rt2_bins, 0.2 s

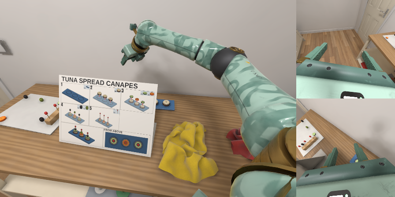R 689 -378 274, 69 5 -72, 8 -100 1, 52. L 281 573 324, 82 39 -43, 37 -92 -12, 110. Base. Head -38 38. Camera 123 -53 540, 62 -49 -61, -62 -78 0

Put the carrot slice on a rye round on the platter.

0 136 138 128 128 129 127 136 128 128 128 128 128 128 0 128 128 128 128 128
